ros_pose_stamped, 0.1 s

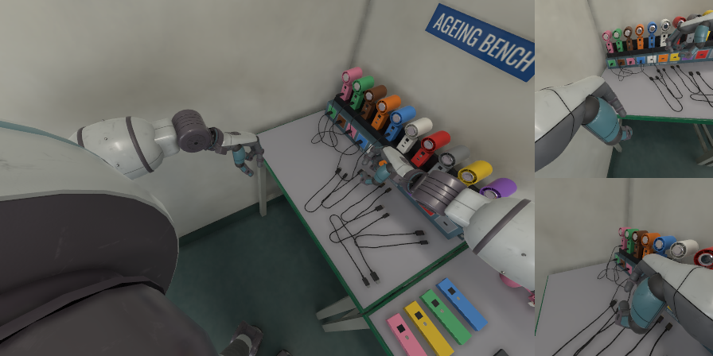R 660 23 129, 2 55 -84, 95 25 18, 11, tips 24 36 133, 26 81 135, 8 54 93. L 474 329 130, -1 -35 -94, -100 8 -2, 12, tips 21 -35 153, 23 -80 155, 8 -55 93. Base. Camera 107 39 743, 48 31 -82, 54 -84 0
right_pose: {position: {x: 0.6604, y: 0.0233, z: 0.1293}, orientation: {x: -0.566, y: -0.774, z: -0.235, w: 0.161}}
right_gripper: {position: 0.0113}
right_thumb: {thumb_x: 0.0243, thumb_y: 0.0357, thumb_z: 0.1334}
right_index: {index_x: 0.0259, index_y: 0.0806, index_z: 0.1353}
right_middle: {middle_x: 0.0085, middle_y: 0.0543, middle_z: 0.0935}
left_pose: {position: {x: 0.4742, y: 0.3288, z: 0.1302}, orientation: {x: 0.665, y: -0.726, z: 0.128, w: 0.121}}
left_gripper: {position: 0.0117}
left_thumb: {thumb_x: 0.0212, thumb_y: -0.0354, thumb_z: 0.1532}
left_index: {index_x: 0.0231, index_y: -0.0803, index_z: 0.1547}
left_middle: {middle_x: 0.0081, middle_y: -0.0546, middle_z: 0.0926}
base: {forward: 0.0000, left: 0.0000, turn_left: 0.000}

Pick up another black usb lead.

right_pose: {position: {x: 0.6301, y: 0.0533, z: 0.1229}, orientation: {x: -0.451, y: -0.865, z: -0.183, w: 0.121}}
right_gripper: {position: 0.0114}
right_thumb: {thumb_x: 0.0244, thumb_y: 0.0355, thumb_z: 0.1334}
right_index: {index_x: 0.0257, index_y: 0.0806, index_z: 0.1352}
right_middle: {middle_x: 0.0085, middle_y: 0.0543, middle_z: 0.0938}
left_pose: {position: {x: 0.4582, y: 0.3297, z: 0.1008}, orientation: {x: 0.653, y: -0.737, z: 0.126, w: 0.123}}
left_gripper: {position: 0.0118}
left_thumb: {thumb_x: 0.0215, thumb_y: -0.0348, thumb_z: 0.1530}
left_index: {index_x: 0.0230, index_y: -0.0801, index_z: 0.1546}
left_middle: {middle_x: 0.0081, middle_y: -0.0546, middle_z: 0.0927}
